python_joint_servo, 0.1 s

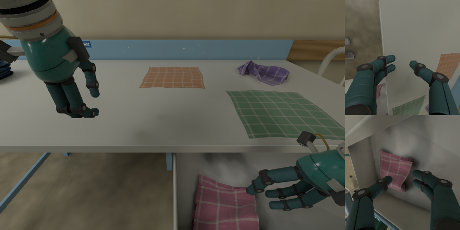R joints 87 63 -130 110 -135 0 10, 369 -189 745, 15 53 -84, -1 -84 -54, 43, tips 0 -31 146, 12 29 147, -12 30 147. L joints 109 57 -116 117 -114 51 92, 479 168 901, 39 0 -92, 92 0 39, 30, tips 0 24 146, 12 -23 147, -12 -23 147. Torso joints 484. Base. Head 0 34. Camera 197 0 1058, 83 0 -56, 0 -100 0
right.servo_j([1.515, 1.106, -2.261, 1.912, -2.348, -0.001, 0.168])
right.gripper.move(0.043)
right.move_thumb(0.000, -0.031, 0.146)
right.move_index(0.012, 0.029, 0.147)
right.move_middle(-0.012, 0.030, 0.147)
left.servo_j([1.903, 1.001, -2.019, 2.035, -1.992, 0.885, 1.613])
left.gripper.move(0.030)
left.move_thumb(0.000, 0.024, 0.146)
left.move_index(0.012, -0.023, 0.147)
left.move_middle(-0.012, -0.023, 0.147)
torso.move(0.484)
base.move(0.000, 0.000, 0.000)
head.move(0.001, 0.599)

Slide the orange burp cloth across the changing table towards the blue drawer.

right.servo_j([1.614, 1.095, -2.284, 1.998, -2.310, 0.156, 0.188])
right.gripper.move(0.071)
right.move_thumb(0.000, -0.045, 0.146)
right.move_index(0.012, 0.044, 0.147)
right.move_middle(-0.012, 0.044, 0.147)
head.move(0.001, 0.597)
